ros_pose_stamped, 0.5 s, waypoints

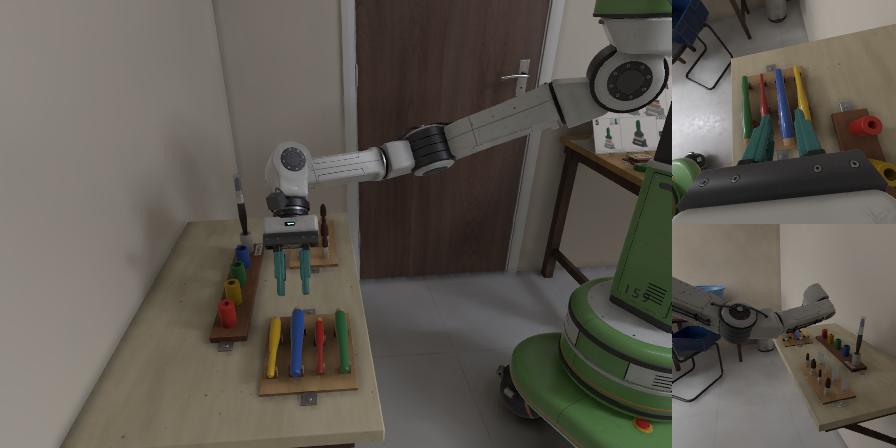R 960 -96 93, 27 60 -75, 91 -41 0, 31. Camera 1158 489 526, -39 -80 -46, -89 46 -4
pose: {position: {x: 0.9598, y: -0.0963, z: 0.0934}, orientation: {x: -0.786, y: -0.509, z: -0.296, w: 0.189}}
gripper: {position: 0.0310}

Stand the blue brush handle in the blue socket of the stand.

pose: {position: {x: 0.9588, y: -0.0945, z: 0.0359}, orientation: {x: -0.785, y: -0.511, z: -0.294, w: 0.193}}
gripper: {position: 0.0000}
